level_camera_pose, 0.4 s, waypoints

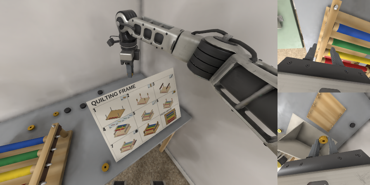R -40 273 410, 0 100 0, 16 0 99, 28. L -615 381 18, 0 100 1, 95 0 30, 46. Base. Head 0 45. Camera 523, 0 71 71, 100 0 0
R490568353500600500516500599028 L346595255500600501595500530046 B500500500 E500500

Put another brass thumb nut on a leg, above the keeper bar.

R490568353500600500516500599000 L349592275500600500561500580046
